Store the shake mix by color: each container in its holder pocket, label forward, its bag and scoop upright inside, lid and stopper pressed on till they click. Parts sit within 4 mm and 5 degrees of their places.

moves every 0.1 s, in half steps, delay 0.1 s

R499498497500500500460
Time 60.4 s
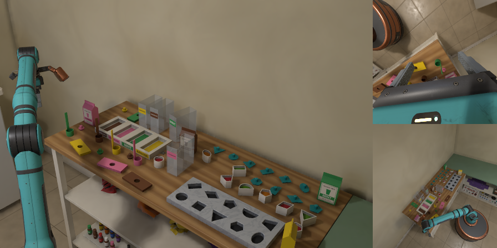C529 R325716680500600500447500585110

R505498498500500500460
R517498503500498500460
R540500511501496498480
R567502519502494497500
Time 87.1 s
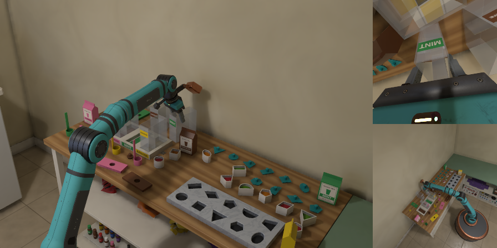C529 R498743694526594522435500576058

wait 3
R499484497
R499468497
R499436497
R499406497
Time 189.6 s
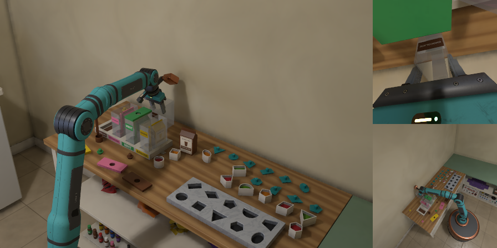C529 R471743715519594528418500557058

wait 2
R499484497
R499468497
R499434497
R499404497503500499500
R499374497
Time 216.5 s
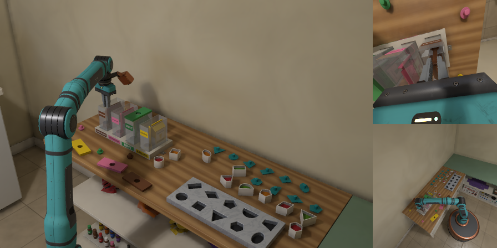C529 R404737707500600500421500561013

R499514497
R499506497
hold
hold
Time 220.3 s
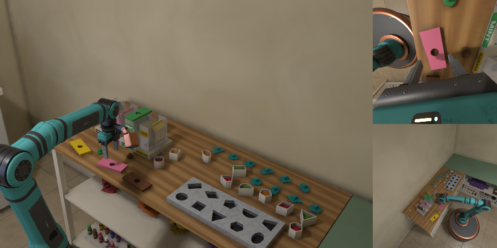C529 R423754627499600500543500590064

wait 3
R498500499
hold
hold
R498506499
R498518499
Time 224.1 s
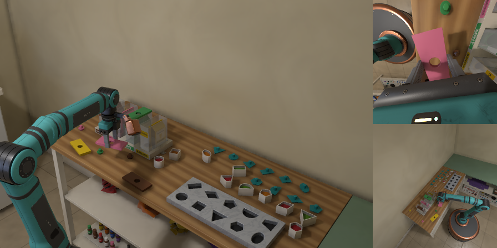C529 R424737634500600500530500595057

R506392607502440501500
R506408623502432501500
R509428636500424500500
R510444646500420500500
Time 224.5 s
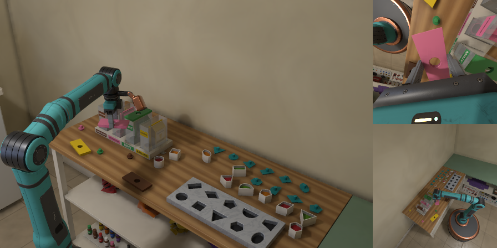C529 R425722651500600500498500600057

R510458650500418500500
R510466653502416501500
R510472653502416501500
R510478650502418501500
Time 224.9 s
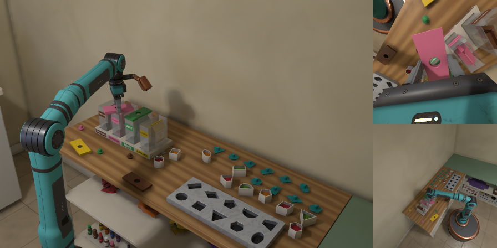C529 R426716674500600499455500590057

R510494637502424501500
R509514618502434501500
R506542588502450501500
R503560559503466499500
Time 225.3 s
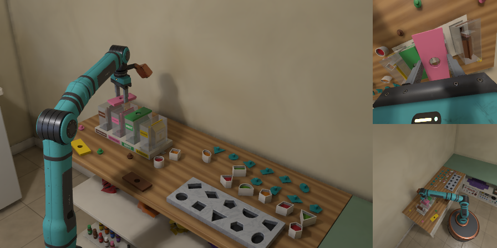C529 R428717693500600499426500567057

R500564532
R499554513
R501536503
hold
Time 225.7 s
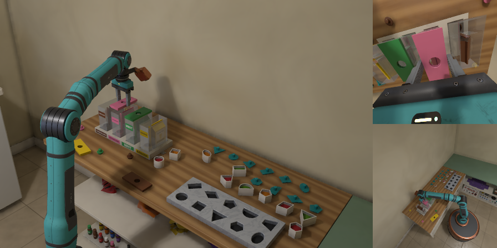C529 R428726698500600500421500561057

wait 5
R499496497
hold
hold
R500500496
R500506496500498500500
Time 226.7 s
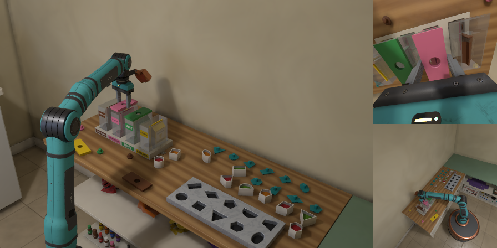C529 R428727698500600500421500561057

R500512496
R500518496
R499522497
R499526497
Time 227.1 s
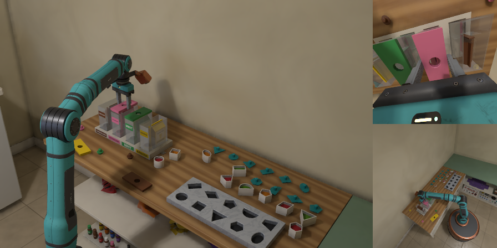C529 R428730697500600500420500560057

R499526497
R499524497
R499526497
R501530498
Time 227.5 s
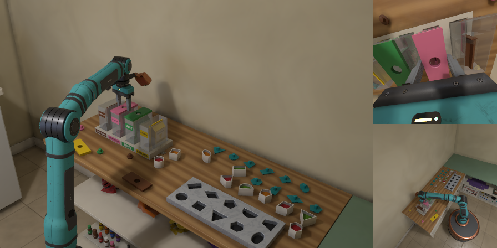C529 R428732697500600501420500560057

hold
R499530497
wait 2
R499514497
R499502497
R499500497
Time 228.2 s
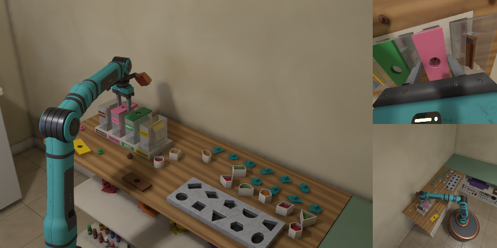C529 R428732697500600501420500560057

R499500497499500502511
hold
hold
hold
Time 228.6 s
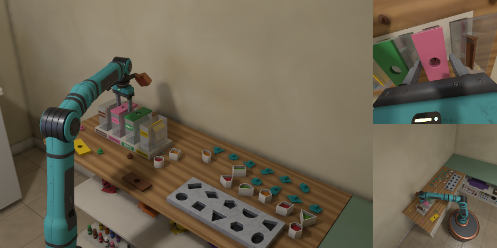C529 R428733698500600500420499560068

R500492496
R499484497
R499468497
R496442495
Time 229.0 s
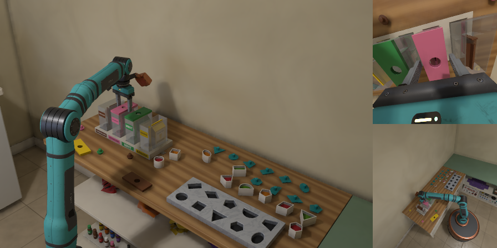C529 R428732698499600500420499560068

R492418491
R479410484500498500500
R465416473500496500497
R446442461500494500500
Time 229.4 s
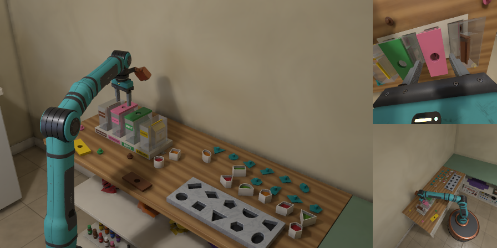C529 R427721696499600500420499560068

R430472449500492500500
R413508439500488500500
R400540432500478500500
R398564429500458500500
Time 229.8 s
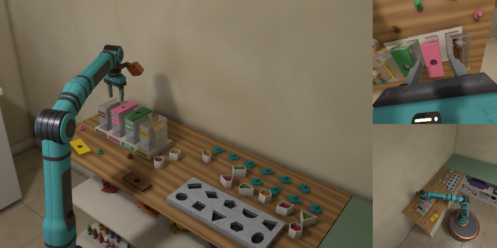C529 R416717689500600500417500556065

R398578429500436500500
R407582434500418500500
R413580439500406500500
R420576443500402500500
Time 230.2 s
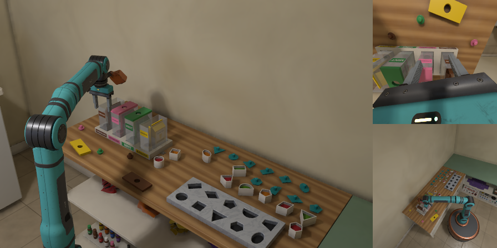C529 R401729679500600500404500527065

R422574447500400500500
R421574444500400500500
R420578443501402503500
R420576443501416503500
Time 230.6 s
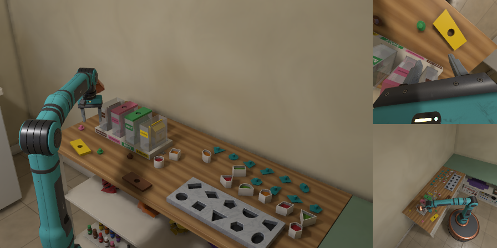C529 R389740671501600500403501475065

R426572447501432503500
R439558457500456500500
R456542468500474500500
R474524481
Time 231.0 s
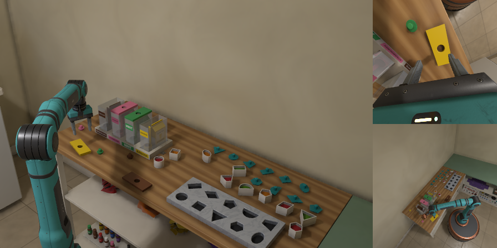C529 R379751664500600500418501443065

hold
hold
R497498496
hold
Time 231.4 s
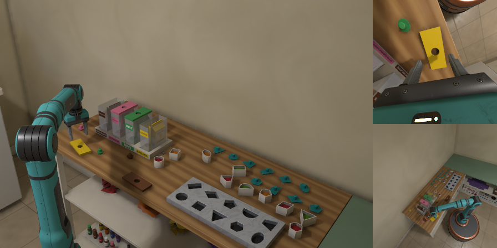C529 R376754662500600500420500440065

hold
R499506497
R499516497
R499538497
R498558499
R498570499
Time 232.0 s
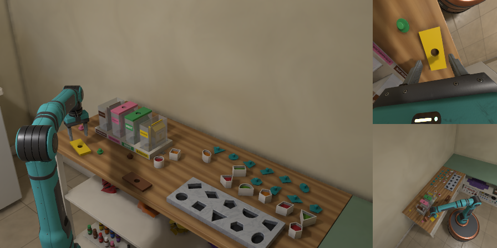C529 R376756662500600500420500440065

R498570499
R499558497
R499542497
R499524497
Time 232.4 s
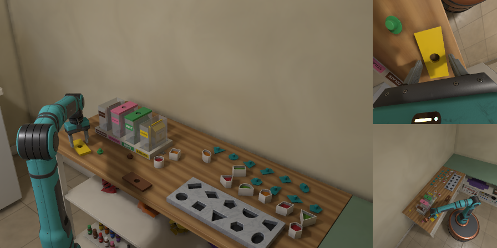C529 R376767662500600500420500440065

R499510497
hold
hold
R499498497500500500460
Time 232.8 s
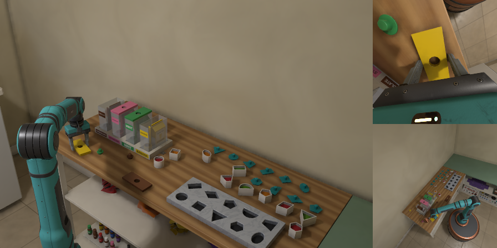C529 R376770662500600500420500440065

R499498497500500500460
R499498497500500500460
R499498497500500500490
R499498497500500500490
R499498497500500500490
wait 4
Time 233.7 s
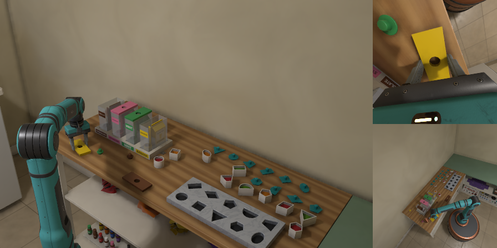C529 R376770662500600500420500440057

R499486497
R501470498
R501440498
R505412498502502501500
R513384498500506500500
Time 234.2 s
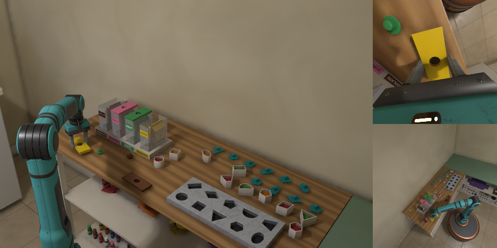C529 R376763662500600500420500440057

R523368499500510500500
R539362499500516500500
R556362499500522500500
R573372500500530500500
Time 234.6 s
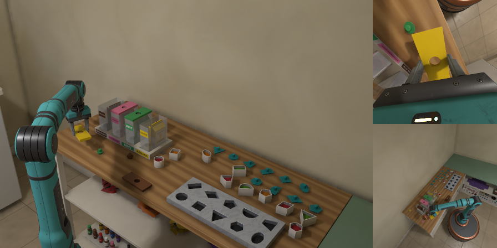C529 R381744663500600500416500446057

R591382501500536500500
R606398503498542499500
R620412503498548499500
R630426502499552497500
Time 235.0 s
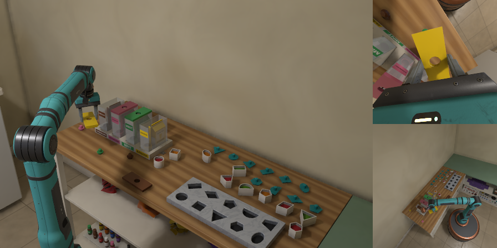C529 R396727664499600500407499464057

R639440502501556498500
R643452503501558498500
R647462505501560498500
R648470506499560497500
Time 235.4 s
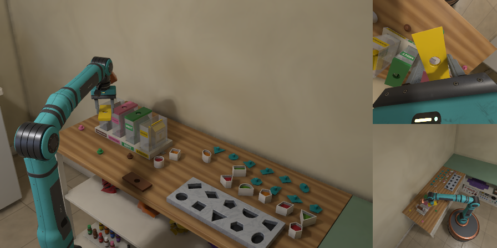C529 R417719665499600501400499494057

R649474504499560497500
R651476505498560499500
R651478505498560499500
R651482505498560499500
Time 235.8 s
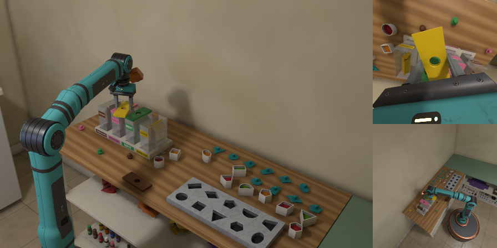C529 R439715666499600500403499525057

R647490505499558497500
R633506504499554497500
R615524503501546498500
R586548502501534498500
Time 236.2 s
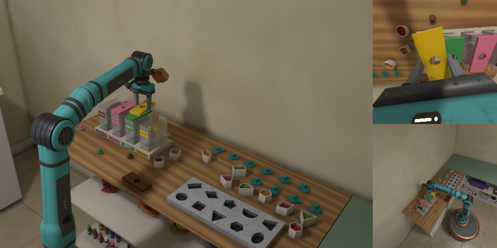C529 R460715667499600500415499552057

R559564501501524498500
R533564498
R515554497
hold
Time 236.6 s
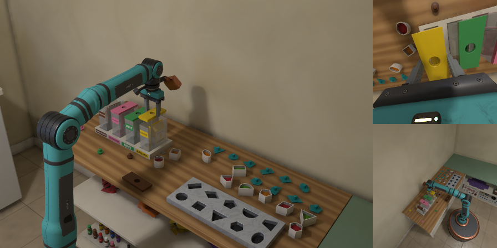C529 R468725668500600500420500560057

R499516497
R499504497
hold
hold
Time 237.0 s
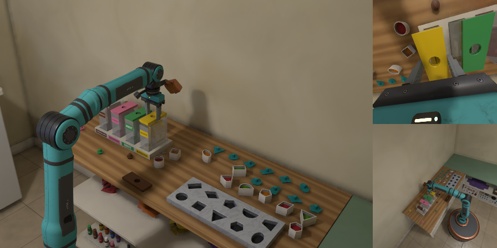C529 R468727667500600500420500561057

R501502498
R501508498
R501514498
R499518497
R499522497
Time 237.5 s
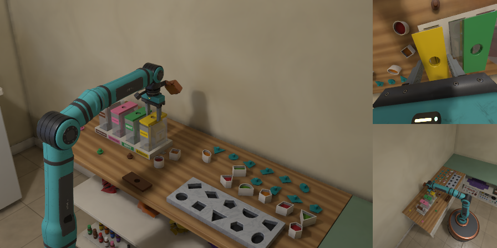C529 R468729668500600500420500561057

R499524497
R499526497
R499526497
R499528497
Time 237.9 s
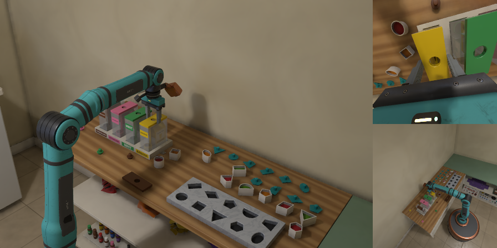C529 R468731668500600500420500561057

R499532497
hold
hold
hold
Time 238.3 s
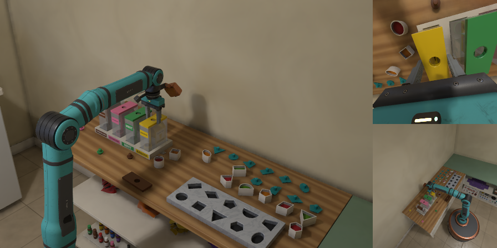C529 R468732668500600501420500561057

R501516498
R501504498
R501500498
R499500497499500502511
hold
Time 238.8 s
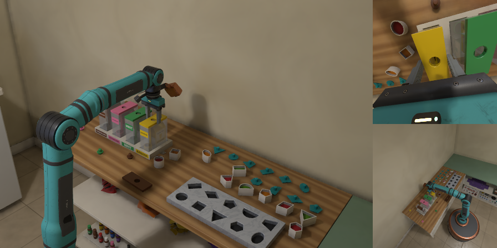C529 R468732668500600501420500560068

hold
R497494496
R499494497
R499486497
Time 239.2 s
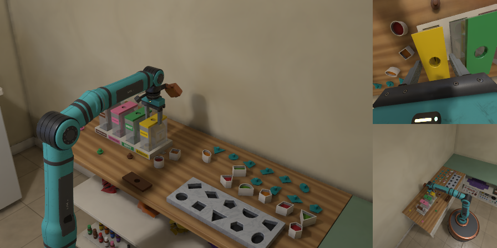C529 R468732668499600500420499561068

R499472497
R498448492500498500500
R497430485500492500500
R494428469500484500500
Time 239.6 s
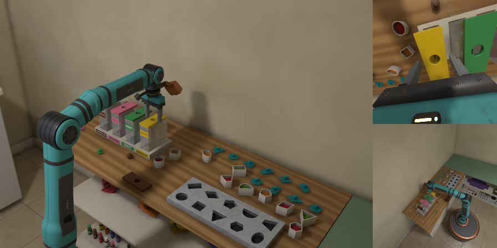C529 R468728667499600500420499560068

R491438451500472500497
R487466426500458500500
R484494406500444500500
R480522388500434500500
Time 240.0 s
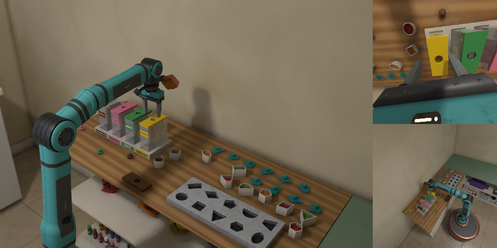C529 R467720658499600500410499544065

R476544379500428500500
R475560373500426500500
R476568372501424498500
R476572372500424500500
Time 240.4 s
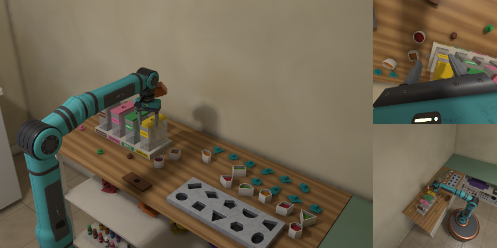C529 R463728640500600500400500507065

R476572372500424500500
R476572372500424500500
R476572372500424500500
R475572373500424500500
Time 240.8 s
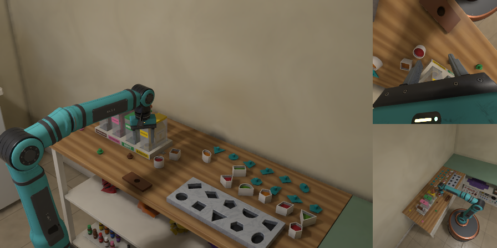C529 R460739621500600500406500467065

R476572376500426500500
R477566386500432500500
R481558400500440500500
R484544422498454499500
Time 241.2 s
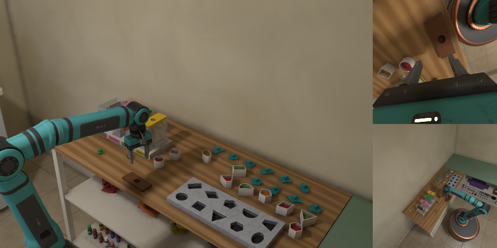C529 R457750603500600501424500435065

R489530446498468499500
R493516468498482499500
hold
hold
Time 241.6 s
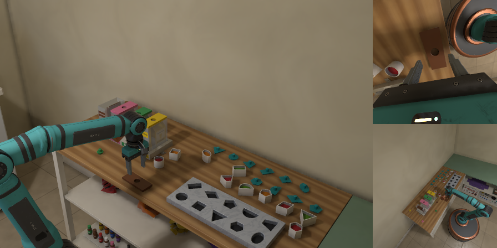C529 R456754596500600500434500425065

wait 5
R497498501
hold
hold
hold
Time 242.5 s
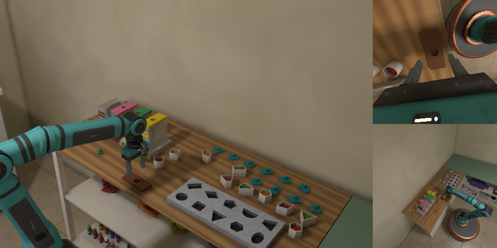C529 R456754597500600500434500425065

R500508500
R499518502
R498540503500498500500
R498558503
R499570502
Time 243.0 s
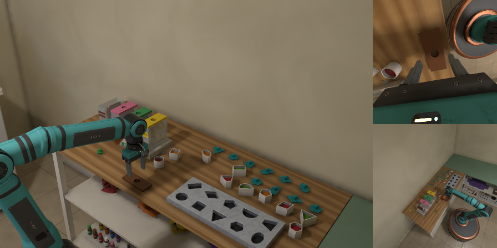C529 R456758597500600500434500424065

R497570501
R498558499
R498542499
R498524499
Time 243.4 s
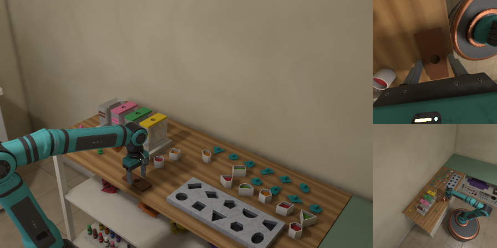C529 R456768597500600500435500424065

hold
hold
hold
R498498499500500500460
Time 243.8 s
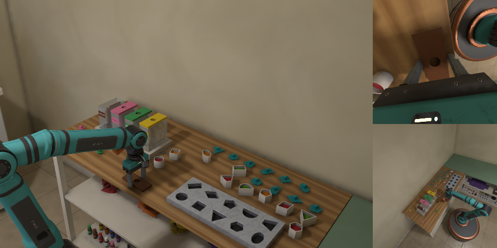C529 R456770597500600500435500424065

R498498499500500500460
R498498499500500500460
R500498500500500500490
R500498500500500500490
R500498500500500500490
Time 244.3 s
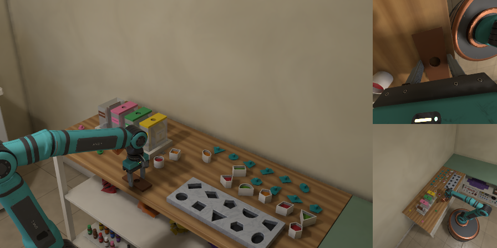C529 R456770597500600500435500424057

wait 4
R498486499
R498470499
R496438503500502500500
R493408508500504500500
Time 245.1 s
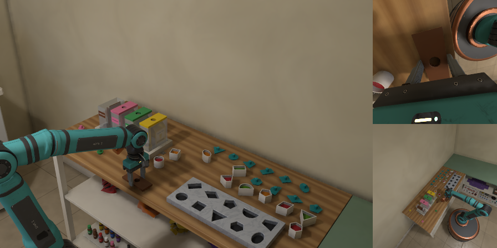C529 R456768597500600500435500424057

R489382524500510500500
R483366539500514500500
R476366560500522500500
R468372576500528500500
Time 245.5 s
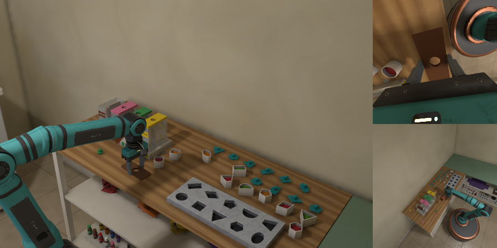C529 R454751601500600500431500428057

R461384593500536500500
R454396607502540501500
R449410618502544501500
R445422625502546501500
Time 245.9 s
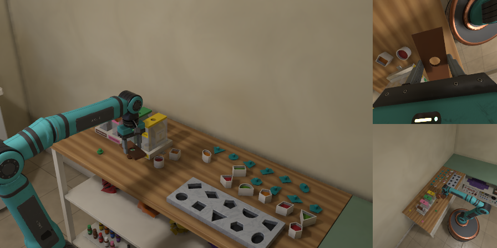C529 R449734615500600499419500441057

R444434632502548501500
R444442636502550501500
R442452640500552500500
R441458641500554500500
